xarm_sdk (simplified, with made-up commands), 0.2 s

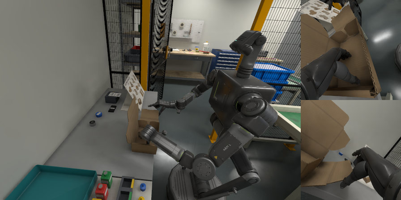R 446 -200 907, 70 2 -72, 72 1 70, 73, tips 16 -14 122, 15 105 124, 7 44 74, -10 40 66, -21 39 60. L 482 68 816, 2 -1 -100, -23 97 -1, 86, tips 15 4 125, 20 -96 126, 3 -99 125, -12 -99 121, -28 -98 105. Base. Camera 451 715 1523, 3 -87 -49, -100 -6 5
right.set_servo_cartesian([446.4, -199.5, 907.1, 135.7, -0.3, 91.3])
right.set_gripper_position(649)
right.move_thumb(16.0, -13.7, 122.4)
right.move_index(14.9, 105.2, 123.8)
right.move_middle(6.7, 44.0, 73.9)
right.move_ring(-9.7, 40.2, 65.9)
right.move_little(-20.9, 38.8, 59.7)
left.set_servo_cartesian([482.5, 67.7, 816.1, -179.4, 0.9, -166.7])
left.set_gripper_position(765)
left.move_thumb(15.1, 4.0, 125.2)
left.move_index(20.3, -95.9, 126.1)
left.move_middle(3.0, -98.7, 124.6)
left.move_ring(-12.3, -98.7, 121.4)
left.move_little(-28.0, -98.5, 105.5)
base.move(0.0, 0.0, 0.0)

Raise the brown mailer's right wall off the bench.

right.set_servo_cartesian([452.6, -174.9, 938.3, 138.7, -0.1, 91.3])
right.set_gripper_position(514)
right.move_thumb(14.0, -7.7, 124.4)
right.move_index(14.9, 105.4, 123.9)
right.move_middle(6.7, 44.0, 74.0)
right.move_ring(-9.8, 40.1, 65.9)
right.move_little(-20.6, 38.9, 59.7)
left.set_servo_cartesian([478.4, 70.2, 802.2, -180.2, 0.1, -167.0])
left.set_gripper_position(632)
left.move_thumb(14.9, -10.1, 127.1)
left.move_index(20.5, -90.1, 127.0)
left.move_middle(4.1, -93.5, 125.6)
left.move_ring(-12.2, -98.5, 121.1)
left.move_little(-28.0, -98.6, 105.7)
base.move(0.1, -0.1, 0.0)
